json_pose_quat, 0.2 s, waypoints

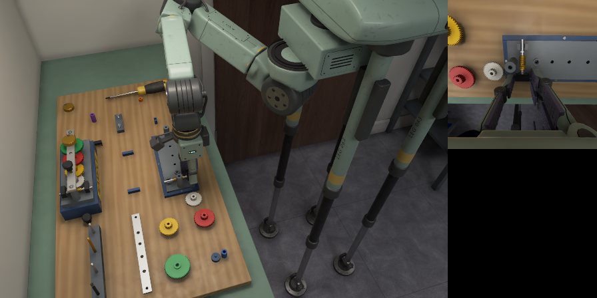R 518 81 55, 0 0 -100, -4 -100 0, 31. Base. Camera 634 658 791, -22 -63 -74, -95 33 1
{"arm": {"position": [0.518, 0.081, 0.055], "rotation": [0.001, -1.000, 0.022, -0.002], "gripper": 0.031}, "base": [0.000, 0.000, 0.000]}

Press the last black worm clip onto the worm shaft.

{"arm": {"position": [0.518, 0.081, 0.061], "gripper": 0.039}}
